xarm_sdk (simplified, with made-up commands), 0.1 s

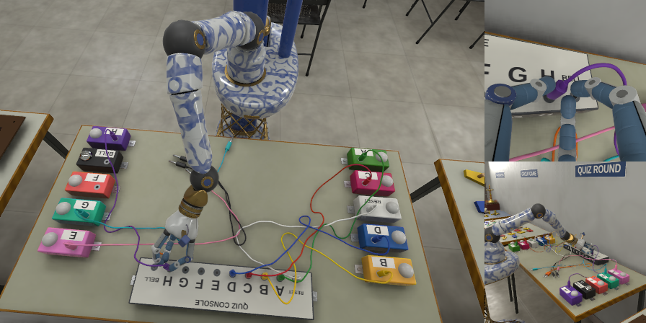R 761 -165 96, 76 -35 -54, -42 -91 0, 16, tips 0 -21 146, 13 8 143, -7 8 142. Base. Camera 857 22 844, -49 -1 -87, -7 100 3
arm.set_servo_cartesian([761.1, -165.3, 96.1, 179.8, -57.4, -24.5])
arm.set_gripper_position(94)
arm.move_thumb(0.0, -21.5, 145.9)
arm.move_index(12.8, 8.4, 142.9)
arm.move_middle(-6.9, 8.3, 141.6)
base.move(0.0, 0.0, 0.0)

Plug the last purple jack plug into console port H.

arm.set_servo_cartesian([761.5, -164.8, 111.7, 180.2, -50.9, -24.9])
arm.set_gripper_position(91)
arm.move_thumb(0.0, -21.7, 145.7)
arm.move_index(12.5, 8.6, 142.8)
arm.move_middle(-7.1, 8.2, 141.6)
base.move(0.0, -0.1, 0.0)
